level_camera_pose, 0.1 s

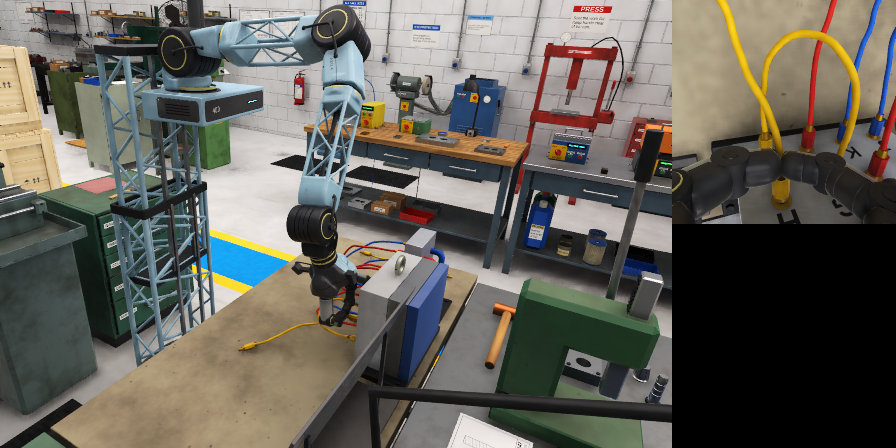R 54 634 909, 31 93 19, 47 -32 82, 0, tips 0 -14 159, 30 96 175, 0 6 161, -30 96 175. Base. Camera 746, 2 40 92, 100 -5 0
R513659477531593519547468582000t500500500i500500500m500500500r500500500 B500500500

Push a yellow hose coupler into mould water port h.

R515658477531593519546468583000t500511493m500485490
